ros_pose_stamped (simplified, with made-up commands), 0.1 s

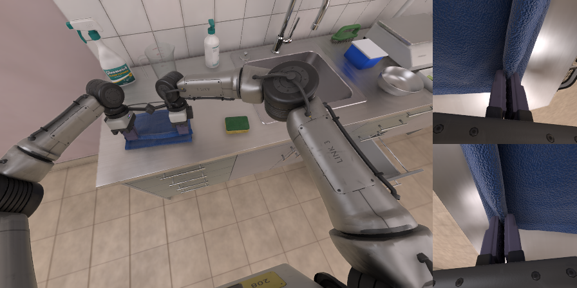R 547 30 952, -31 4 -95, 94 -12 -31, 5. L 571 224 952, -31 4 -95, -95 11 31, 4. Base. Head -15 64. Camera 220 -16 1446, 42 -11 -90, -26 -97 0
right_pose: {position: {x: 0.5475, y: 0.0297, z: 0.9518}, orientation: {x: -0.740, y: -0.654, z: 0.106, w: 0.118}}
right_gripper: {position: 0.0050}
left_pose: {position: {x: 0.5711, y: 0.2240, z: 0.9521}, orientation: {x: 0.657, y: -0.737, z: -0.117, w: 0.102}}
left_gripper: {position: 0.0039}
base: {forward: 0.0000, left: 0.0000, turn_left: 0.000}
head: {pan: -0.261, tilt: 1.116}

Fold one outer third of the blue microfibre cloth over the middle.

right_pose: {position: {x: 0.5552, y: 0.0290, z: 0.9358}, orientation: {x: -0.736, y: -0.652, z: 0.121, w: 0.137}}
right_gripper: {position: 0.0300}
left_pose: {position: {x: 0.5790, y: 0.2238, z: 0.9360}, orientation: {x: 0.654, y: -0.735, z: -0.135, w: 0.119}}
left_gripper: {position: 0.0299}
